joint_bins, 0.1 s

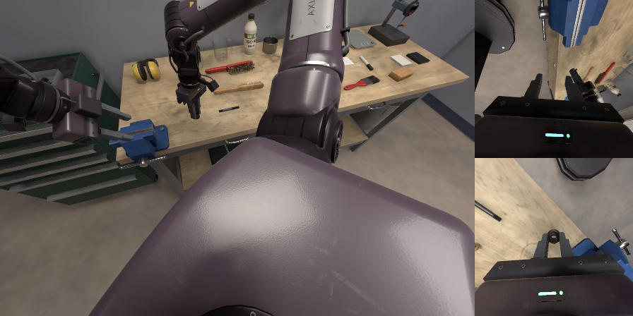R joints -26 124 10 109 -54 26 123, 441 -379 110, 3 13 -99, -9 99 12, 21. L joints 128 5 -117 87 -29 45 54, 460 -158 249, -13 -48 -87, 63 -72 30, 46. Torso joints 749. Camera 87 -61 562, 23 -43 -87, -88 -47 0

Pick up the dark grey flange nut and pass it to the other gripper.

138 121 126 130 124 131 132 0 127 126 123 129 146 123 96 107 128
